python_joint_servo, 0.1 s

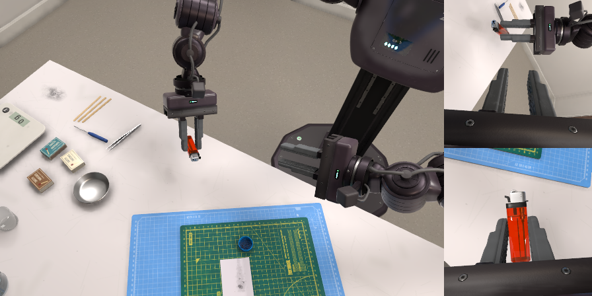R joints -16 113 1 112 -31 14 78, 528 -349 108, 49 30 -82, 72 -67 19, 22. L joints 91 31 -95 94 -17 28 137, 512 -137 208, -4 -94 -34, -55 -26 79, 22. Torso joints 580. Camera 894 -86 765, -50 -25 -83, -49 87 3
right.servo_j([-0.275, 1.981, 0.023, 1.952, -0.536, 0.243, 1.354])
right.gripper.move(0.022)
left.servo_j([1.588, 0.549, -1.664, 1.643, -0.303, 0.491, 2.388])
left.gripper.move(0.022)
torso.move(0.580)

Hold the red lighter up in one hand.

right.servo_j([-0.152, 1.944, -0.064, 2.017, -0.494, 0.245, 1.226])
right.gripper.move(0.000)
